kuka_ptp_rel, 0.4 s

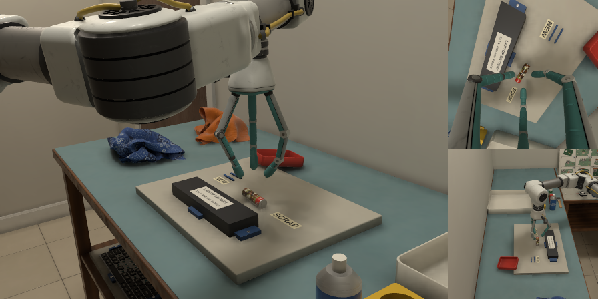R joints -40 86 56 105 -91 99 -143, 406 -486 85, -1 1 -100, 91 -42 -1, 43, tips 0 -28 199, 24 14 200, -24 14 200. Torso joints 255. Base. Camera -209 -922 372, 73 60 -31, 62 -78 -5

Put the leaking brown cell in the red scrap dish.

PTP_REL {A1 -0.67, A2 -0.22, A3 -1.70, A4 -0.15, A5 -0.75, A6 -2.27, A7 -0.29}
GRIP(42.8)
